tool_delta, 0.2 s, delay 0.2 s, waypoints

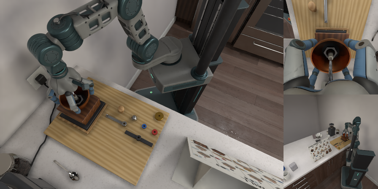R -267 641 363, 0 100 0, -94 0 -33, 114, tips 0 -66 157, 66 0 158, 0 66 158, -67 0 158. Base. Camera 1699, 0 87 50, 100 -1 0

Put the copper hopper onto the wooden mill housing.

R500500503499501500505t500497500i503500500m500503500r497500500 B500500500
